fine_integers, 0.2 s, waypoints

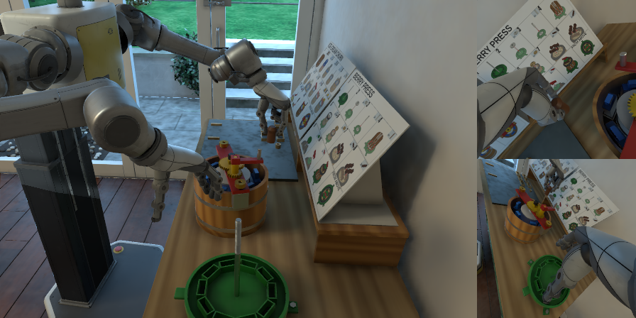R 461 -409 1056, 0 0 -100, 68 73 0, 104, tips 9 -10 133, 25 112 135, 6 113 135, -11 113 131. L 613 9 1026, -2 0 -100, -98 18 2, 10, tips 16 -32 134, 17 -67 135, 7 -48 68, -11 -47 60. Base. Camera 637 -931 1463, -11 86 -50, 99 14 2
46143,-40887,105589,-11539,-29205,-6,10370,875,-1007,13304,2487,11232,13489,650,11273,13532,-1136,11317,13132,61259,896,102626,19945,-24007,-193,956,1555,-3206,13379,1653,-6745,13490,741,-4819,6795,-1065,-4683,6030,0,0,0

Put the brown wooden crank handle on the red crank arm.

46145,-40870,105603,-11542,-29211,-19,10370,877,-993,13309,2491,11221,13493,655,11266,13535,-1140,11305,13136,60482,-5079,106570,19753,-24061,-211,0,1651,-5076,12816,1952,-4951,12896,736,-4771,6835,-1064,-4623,6040,10,0,-2
